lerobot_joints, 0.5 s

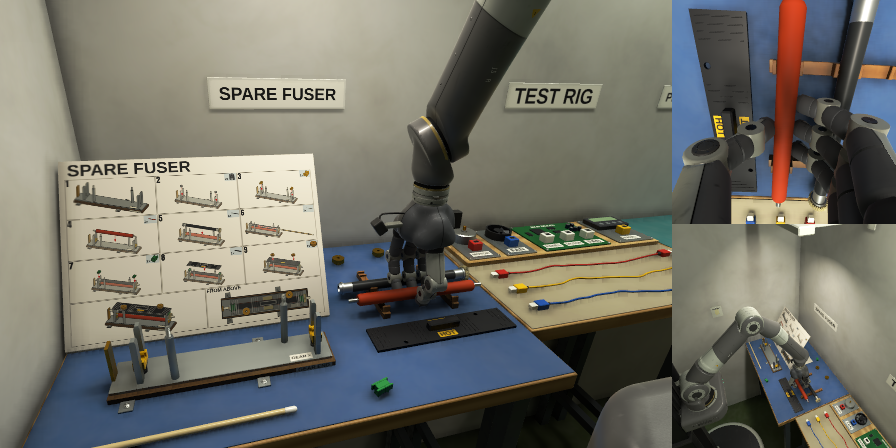R joints -6 44 -2 103 -7 39 -10, 605 40 43, 0 0 -100, 100 3 0, 17, tips 0 -21 176, 30 20 178, 0 19 178, -30 19 178. Torso joints 792. Camera 30 351 440, 89 -23 -39, -24 -97 3
{"j1.pos": -5.9, "j2.pos": 43.9, "j3.pos": -2.1, "j4.pos": 102.8, "j5.pos": -7.2, "j6.pos": 38.5, "j7.pos": -9.8, "grip.pos": 11, "thumb_x.pos": 0.0, "thumb_y.pos": -20.9, "thumb_z.pos": 175.5, "index_x.pos": 30.3, "index_y.pos": 19.8, "index_z.pos": 178.0, "middle_x.pos": 0.0, "middle_y.pos": 19.1, "middle_z.pos": 178.0, "ring_x.pos": -30.3, "ring_y.pos": 18.7, "ring_z.pos": 178.1, "t1.pos": 791.5}

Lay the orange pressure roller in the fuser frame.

{"j1.pos": -15.9, "j2.pos": 36.0, "j3.pos": -2.9, "j4.pos": 105.0, "j5.pos": -9.1, "j6.pos": 45.3, "j7.pos": -2.2, "grip.pos": 1, "thumb_x.pos": 0.0, "thumb_y.pos": -12.5, "thumb_z.pos": 172.8, "index_x.pos": 30.3, "index_y.pos": 15.7, "index_z.pos": 176.8, "middle_x.pos": 0.0, "middle_y.pos": 13.4, "middle_z.pos": 176.0, "ring_x.pos": -30.3, "ring_y.pos": 13.2, "ring_z.pos": 176.2, "t1.pos": 791.6}
